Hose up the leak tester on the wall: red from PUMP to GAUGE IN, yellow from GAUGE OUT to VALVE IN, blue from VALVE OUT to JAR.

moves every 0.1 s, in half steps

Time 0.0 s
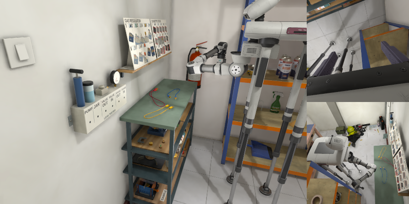C522 R652605685500600500542500591110e582585642

R500500500500500500460
R489502500499506497460e491494490
R471506498498514495460e472484471
R450510497496524492460e457476453
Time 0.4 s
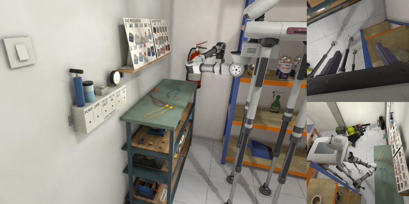C522 R648606685502600498548500588078e579584640

R435514498495532492460e448468439
R427516497493534491460e451462436
R425516496493536491473e458460438
R425516496493536491500e465458443
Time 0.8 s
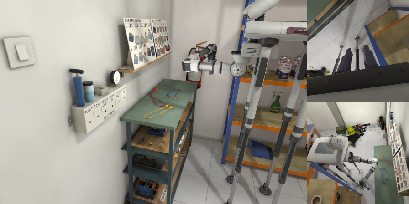C522 R633610684508599492569500573030e569576627

R425516496491536490500
R424514498490536492500
R427518497490538492500
R427516497489538494500
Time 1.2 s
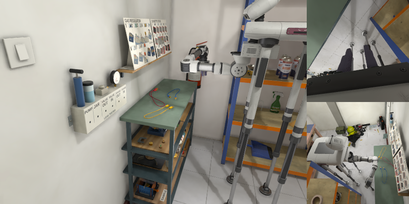C522 R617613684511598482586500552030e565576619

R425516496489536494500
R424516498489536496500
R424516498489536496500
R424516498488536498500
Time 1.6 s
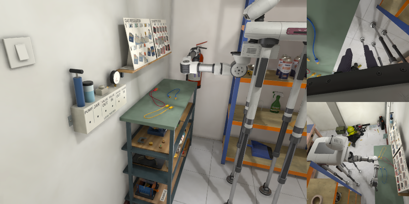C522 R601616683509595472596500528030e564578617

R425516496488536498500
R427516497488538498500e503356492
R424516498489538500500e518298502
R416512497490536503500e522372510
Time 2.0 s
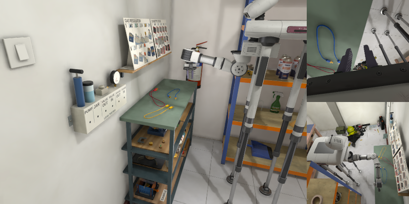C522 R585620683500592462600501501030e565556617

R420516499489536500500e512478513
R423516500487536500500e509494516
R426516499489538502500e513484517
R426514499488538504500e511490517
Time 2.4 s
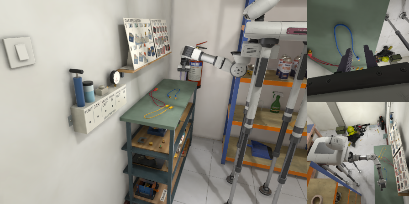C522 R569623683489589455597500474030e568552620

R424516498488536504500e506502513
R424518498490536505500e503506510
R424516498489538507500
R425514501491538507500
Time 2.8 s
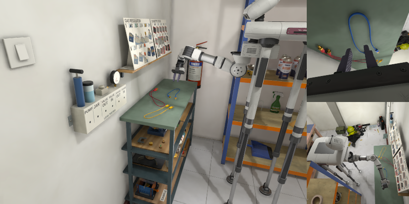C522 R552627682473584453586499450030e569553622

R425516501491536507500
R424516498490536509500
R423516500490536509500e500500500
R423516500490536509500e495506490
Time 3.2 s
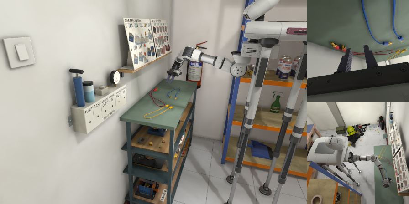C522 R538630682458580456573500431030e569554622

R425516501492538510500
R426516499494536511500
R425514501494536511500
R436512500495532509500
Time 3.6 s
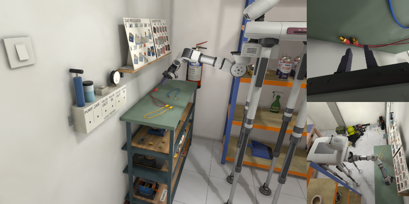C522 R520633682441573466549500413030e567556619

R451510499497524508500
R470506500498514506500
hold
R499502502500502500500
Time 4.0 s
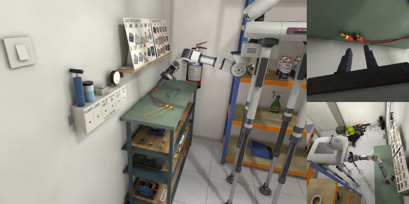C522 R515634682436571471541500409030e566557617

hold
R501500498500500500492
R498508495500496500500
R493522489500488500500e503512510
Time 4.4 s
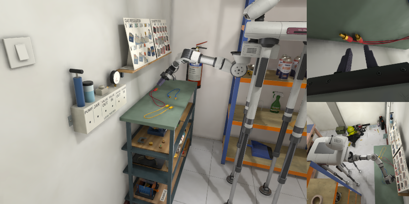C522 R515636682436571470543500410030e566557617

R493538485500482500500
R493544485500480500500
R495542490500486500500
R495536496500492500500
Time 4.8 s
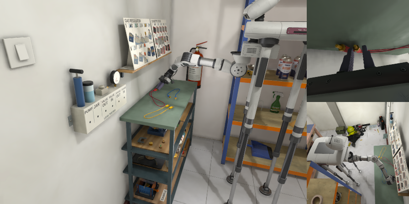C522 R513643679440571463553499415022e566564621

R499524497
hold
hold
hold
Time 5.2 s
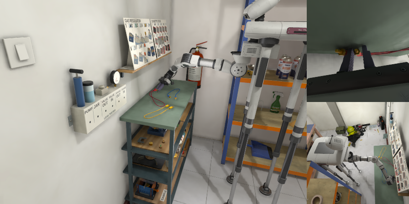C522 R513646679441571462554500416022e566566621

R500502500500500500478
hold
hold
hold
hold
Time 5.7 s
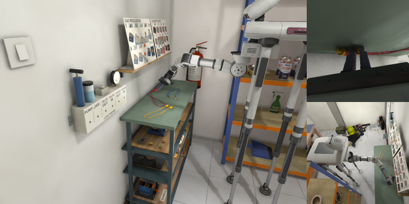C522 R513646679441571462554500416007e566566621

hold
R504500501
R521496507500496500500
R541490515500494500500
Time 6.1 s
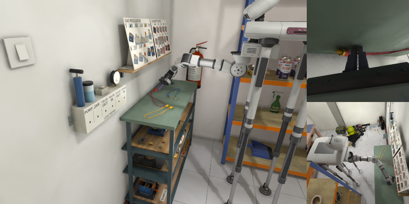C522 R515646680441571461555500416005e567566622

R557490518500488500500e513496524
R561496520500484500500e518498532
R561500520500482500500
R561502520500482500500
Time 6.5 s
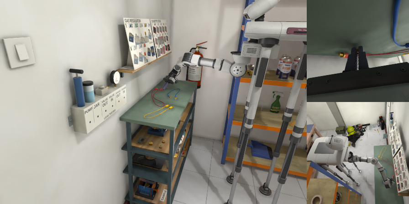C522 R527645684445571456563500422005e570566628

R557504518500482500500
R546508514500484500526
R524506509
R509502503
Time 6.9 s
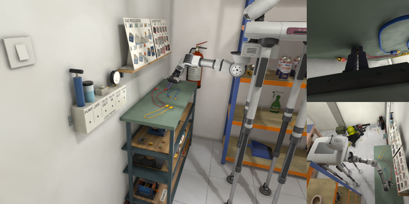C522 R537646687450571450571500429005e573569633

hold
R500500500
hold
hold
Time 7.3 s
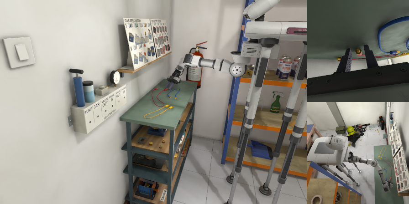C522 R537646687450571450571500429031e573569633

hold
R498498499506498496508
R498494499512496491500
R497492497517494489500
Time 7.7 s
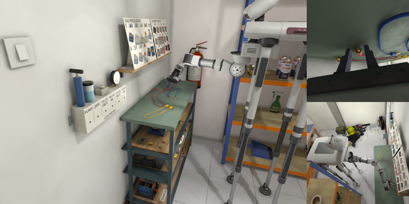C522 R537645687454575453572501431031e572568631

R499494497522492487500
R497496497526492486500e475482453
R495496496531492486500
R495496496533492484500
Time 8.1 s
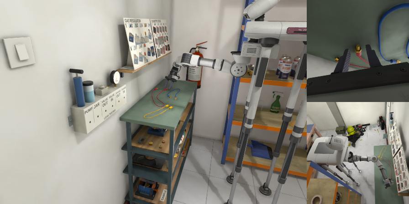C522 R536644686463586465576506435039e566565621

R495498496535492485500
R493500495535494485500
R494500494533494484500e477500428
R494500494533496484500
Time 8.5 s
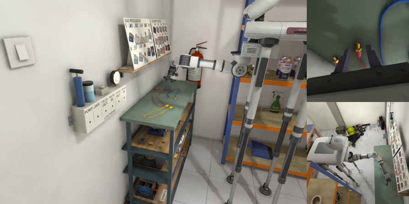C522 R535644685476597489581514442039e561565606

R493500495534496482500
R493502495533496480500
R495502496531496479500
R495502496529496479500
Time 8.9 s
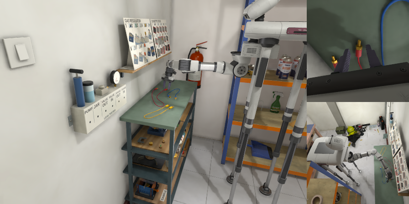C522 R534644684490599512584515448039e557570591

R497502497530496477500e494530445
R497502497528494476500
R497502497526494475500
R496504499524494475500
